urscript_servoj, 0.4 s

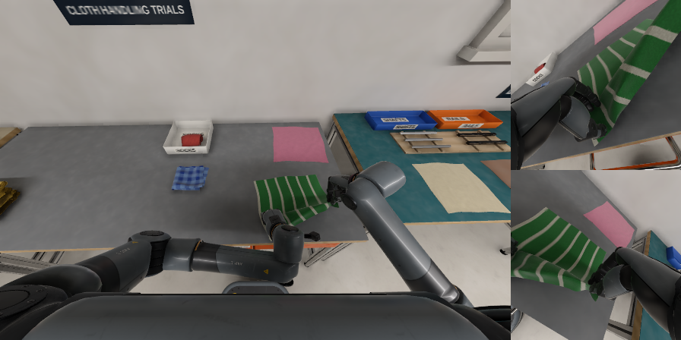R joints -13 40 -10 137 26 -88 27, 409 -271 924, -21 -2 -98, 98 7 -21, 0, tips 15 41 124, 24 51 125, 6 55 126, -13 47 121. L joints 29 16 -88 106 -7 -102 108, 352 -75 817, 1 0 -100, -97 -25 -1, 36, tips 16 -20 123, 26 -73 125, 6 -73 125, -15 -73 121. Torso joints 713. Base. Head 0 52. Camera 124 0 1461, 62 0 -79, 0 -100 0
servoj([-0.2201, 0.6897, -0.1808, 2.3998, 0.4521, -1.5320, 0.4703]) # right
rq_move(255) # right
set_thumb([0.015, 0.041, 0.124]) # right
set_index([0.024, 0.051, 0.125]) # right
set_middle([0.006, 0.055, 0.126]) # right
set_ring([-0.013, 0.047, 0.121]) # right
servoj([0.5139, 0.2780, -1.5397, 1.8488, -0.1171, -1.7726, 1.8889]) # left
rq_move(159) # left
set_thumb([0.016, -0.020, 0.123]) # left
set_index([0.026, -0.073, 0.125]) # left
set_middle([0.006, -0.073, 0.125]) # left
set_ring([-0.015, -0.073, 0.121]) # left
set_torso([0.713])
set_base([0.000, 0.000, 0.0000])
set_head([-0.0016, 0.9079])

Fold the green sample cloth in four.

servoj([-0.2182, 0.6897, -0.1799, 2.3995, 0.4537, -1.5344, 0.4708]) # right
rq_move(254) # right
set_thumb([0.022, 0.079, 0.104]) # right
set_index([0.022, 0.028, 0.114]) # right
set_middle([0.006, 0.041, 0.119]) # right
set_ring([-0.012, 0.047, 0.121]) # right
servoj([0.5139, 0.2758, -1.5469, 1.8407, -0.1233, -1.7756, 1.8904]) # left
rq_move(158) # left
set_thumb([0.018, -0.020, 0.123]) # left
set_index([0.026, -0.073, 0.124]) # left
set_middle([0.006, -0.074, 0.125]) # left
set_base([0.000, 0.000, 0.0002])
set_head([-0.0002, 0.9077])
